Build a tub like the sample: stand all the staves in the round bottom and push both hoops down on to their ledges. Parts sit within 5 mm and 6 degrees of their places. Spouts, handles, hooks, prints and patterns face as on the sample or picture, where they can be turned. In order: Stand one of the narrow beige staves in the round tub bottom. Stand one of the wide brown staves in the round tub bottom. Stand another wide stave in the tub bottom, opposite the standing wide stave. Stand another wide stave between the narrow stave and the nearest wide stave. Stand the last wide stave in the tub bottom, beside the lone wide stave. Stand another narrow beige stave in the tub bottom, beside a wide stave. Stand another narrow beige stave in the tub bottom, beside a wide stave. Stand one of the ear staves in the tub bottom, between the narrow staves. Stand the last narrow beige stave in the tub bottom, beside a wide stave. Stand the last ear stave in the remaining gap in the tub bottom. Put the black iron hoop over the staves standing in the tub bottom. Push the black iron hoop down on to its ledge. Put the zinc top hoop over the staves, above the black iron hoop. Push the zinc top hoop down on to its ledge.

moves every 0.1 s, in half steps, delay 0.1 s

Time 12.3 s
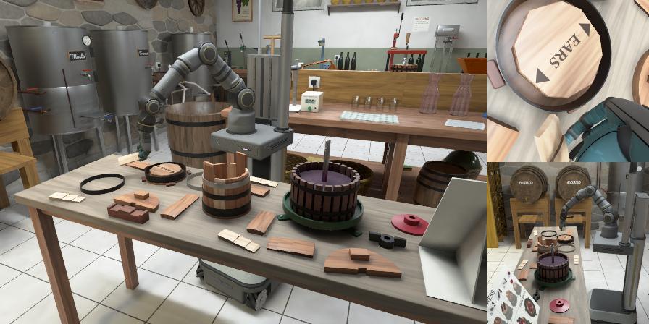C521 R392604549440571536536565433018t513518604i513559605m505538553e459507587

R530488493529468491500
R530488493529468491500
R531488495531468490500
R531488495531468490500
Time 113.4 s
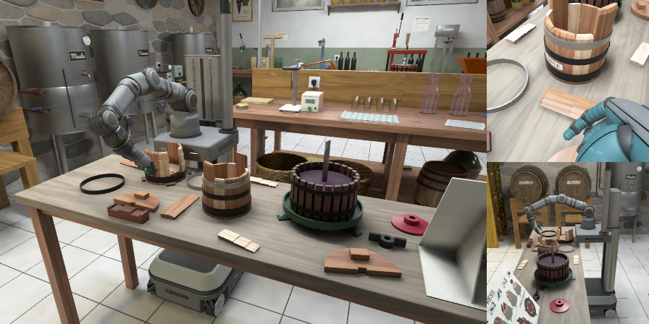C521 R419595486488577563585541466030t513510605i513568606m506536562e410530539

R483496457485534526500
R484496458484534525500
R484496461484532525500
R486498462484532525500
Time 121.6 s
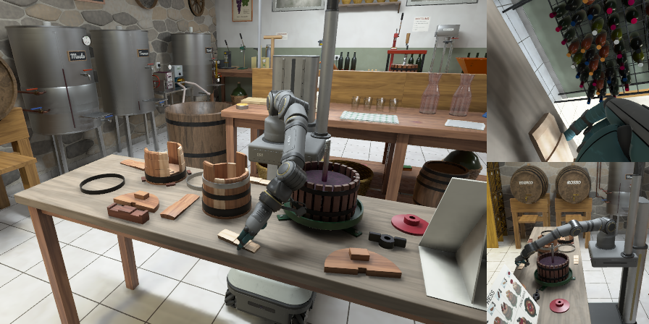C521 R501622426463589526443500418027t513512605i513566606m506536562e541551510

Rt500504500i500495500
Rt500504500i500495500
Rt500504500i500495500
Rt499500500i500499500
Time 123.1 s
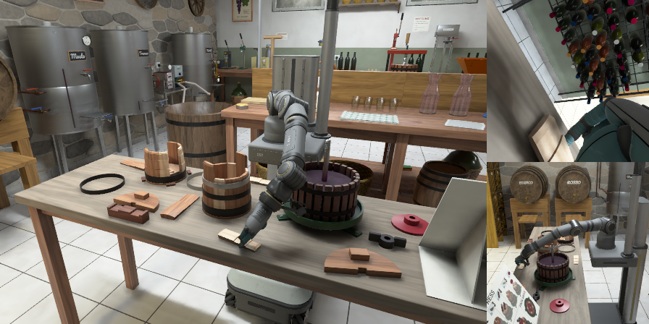C521 R501622426463589526443500418017t513517604i512559605m506536555e541551510

R476432518495510491500
R451418540492516486500
R429418559493520483500
R420422571492520481500
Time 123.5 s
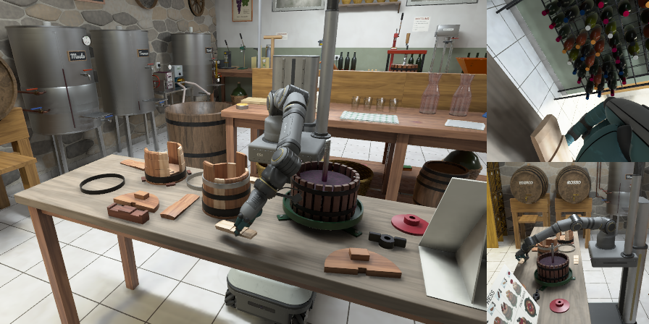C521 R497612429469592525438501421018t513517604i512559605m506537553e540539512

R417428574490518482500
R417432577489518483500
R417436579490518485500
R417440581490518482500
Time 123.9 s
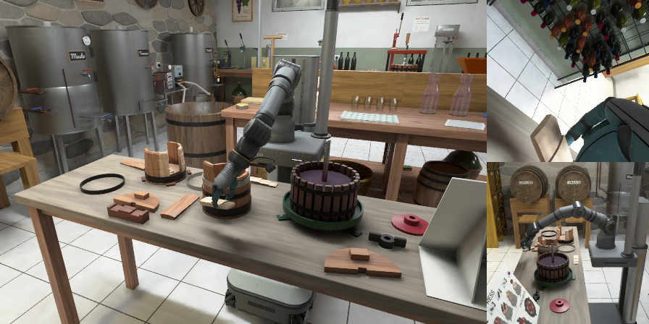C521 R484600440482596522430503428018t513517604i512559605m506537553e534521519

R418442583489518483500
R417444586488518482500
R418446588486518483500
R417450590483518482500
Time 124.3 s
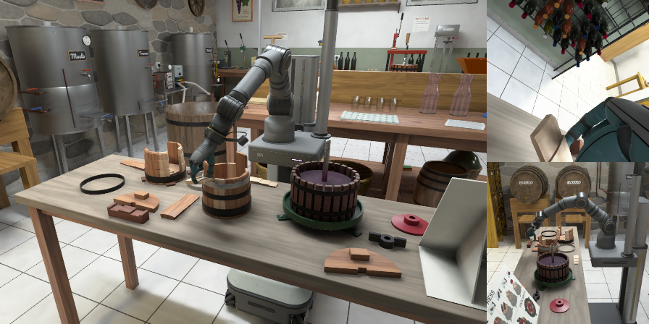C521 R467588457496599515422507437018t513517604i512559605m506537553e526509530

R418454592482518483500
R419456594482518483500
R422460596481518481500
R422462599479518482500
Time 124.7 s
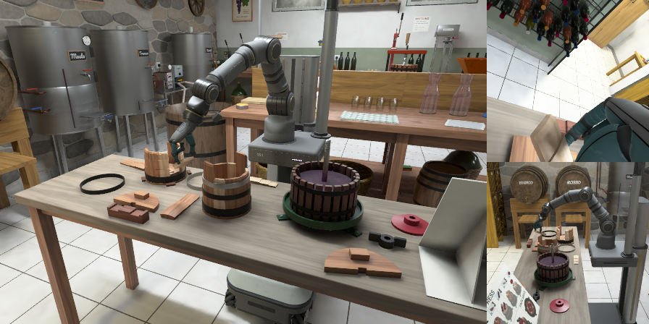C521 R452579474509600503416509446018t513517604i512559605m506537553e518502543

R423466601474518482500
R425470604473516483500
R425474606470516482500
R427478610468516483500
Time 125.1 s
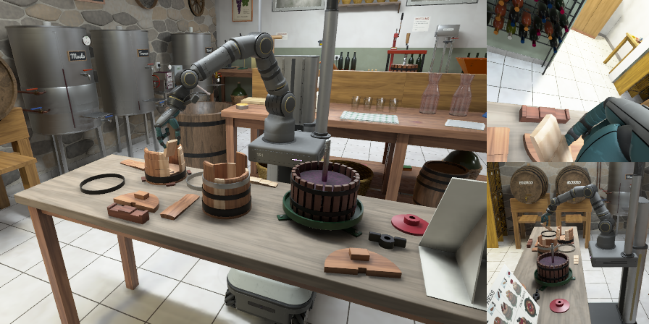C521 R438572492520597486412512454018t513517604i512559605m506537553e512499554

R431484612466516484500
R435490615465516485500
R437498616462516489500
R442504615460516490500
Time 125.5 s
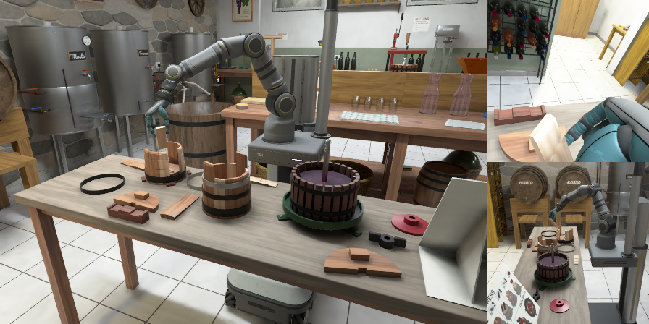C521 R425569513528589464409512461018t513517604i512559605m506537553e505499565

R449512616460514490500
R455518615459514491500
R460528615458514493500
R466538614458512493500
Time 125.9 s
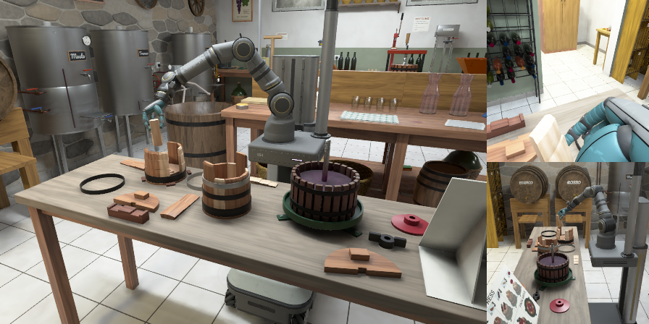C521 R415570534529574439406509467018t513517604i512559605m506537553e497504575

R477550613459512495500
R485560611459512495500
R495566600460512497500
R503568582462510498500
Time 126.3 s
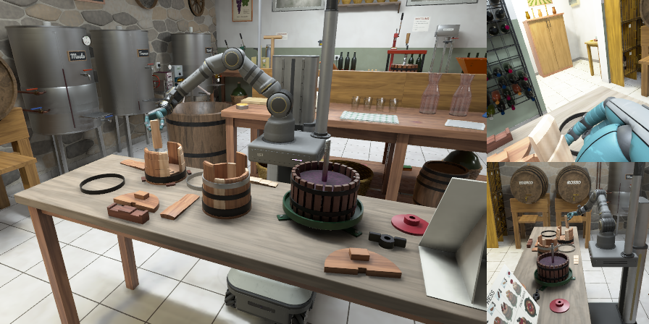C521 R409578555526554420404505473018t513517604i512559605m506537553e488514588

R509562559470508500500
R511550533480504502500
R509534513491502500500
hold
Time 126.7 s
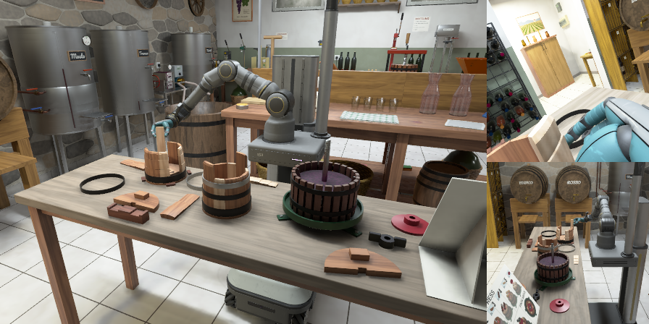C521 R410589567521536409403500477018t513517604i512559605m506537553e484526598

hold
R499500498500500500500
hold
hold
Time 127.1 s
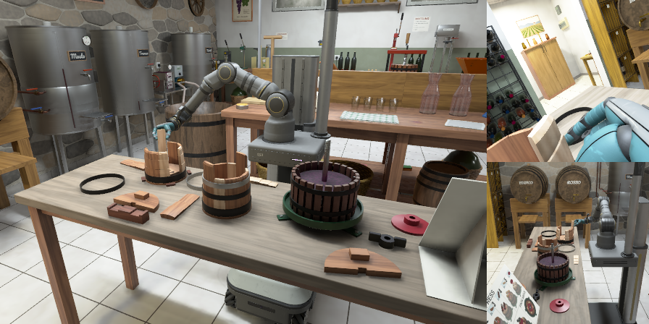C521 R411591567521535409403500477018t513517604i512559605m506537553e483527599

R507500487499500498500
R514504479500500496500
R516508475
R512512480498498496500
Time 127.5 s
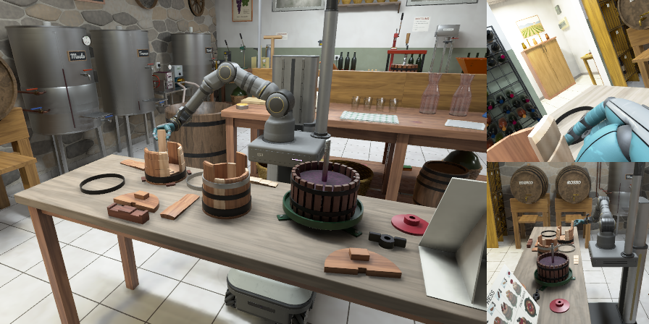C521 R412592566521534408403501477018t513517604i512559605m506537553e483527599

R507516487
R503518494
R501518497
R500518500
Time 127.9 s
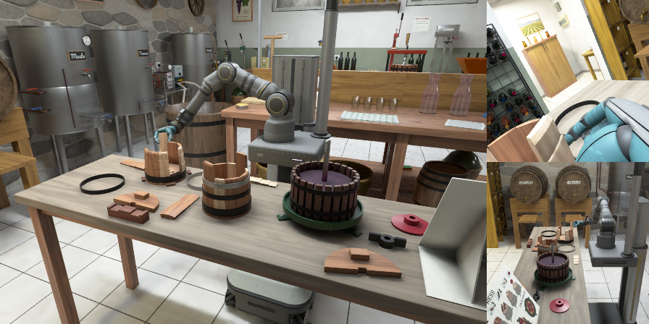C521 R414595563523533408403502477018t512517604i512559605m506537553e483527598

R501520497503500501500
R502522495505500502500
R501522493507500501500
R501518493510500501500
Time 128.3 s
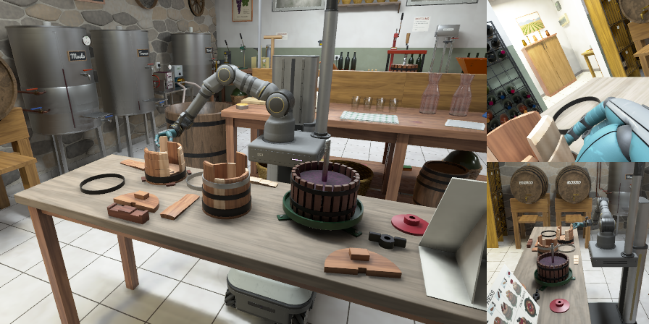C521 R414598563523534409403502477018t512517604i512559605m506537553e482529598

R502514492
R502512492507500501500
hold
hold
